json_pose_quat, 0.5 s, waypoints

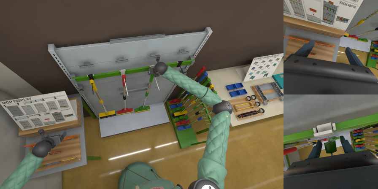R 912 -294 372, 43 -2 -90, -5 -100 0, 60. L 622 504 290, 51 -2 -86, -5 -100 0, 102. Base. Camera 339 67 1355, 37 -20 -91, -28 -95 9
{"right": {"position": [0.912, -0.294, 0.372], "rotation": [0.006, 0.975, -0.022, 0.222], "gripper": 0.060}, "left": {"position": [0.622, 0.504, 0.290], "rotation": [0.005, 0.965, -0.023, 0.262], "gripper": 0.102}, "base": [0.000, 0.000, 0.000]}

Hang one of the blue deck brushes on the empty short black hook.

{"right": {"position": [0.885, -0.301, 0.418]}, "left": {"rotation": [0.005, 0.965, -0.023, 0.263]}}
